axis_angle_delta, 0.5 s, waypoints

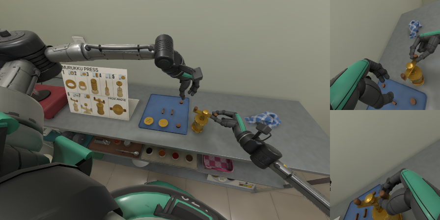R 479 -49 149, 24 92 -30, 97 -25 1, 8, tips 17 33 124, 24 54 125, 7 59 126, -10 43 55, -22 42 51. L 461 89 248, 1 0 -100, -88 48 -1, 30, tips 15 -24 124, 24 -69 125, 6 -69 125, -10 -40 66, -21 -39 59. Base. Head 23 46. Camera 101 32 560, 59 27 -76, 39 -92 -2

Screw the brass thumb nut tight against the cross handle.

right position: 0.0 0.0 0.0; rotation: 0.95 -0.29 0.05 0.1; gripper: 3.7; thumb: -0.2 -1.7 0.0; index: 0.0 1.9 -0.1; middle: -0.1 1.4 -0.1; ring: 0.0 -0.2 0.6; little: 0.0 -0.2 0.5
left position: 0.0 0.0 0.0; gripper: 3.1; thumb: 0.0 0.0 0.0; index: 0.0 0.0 0.0; middle: 0.0 0.0 0.0; ring: 0.0 0.0 0.0; little: 0.1 0.0 0.0
base: 0.0 0.0 0.0
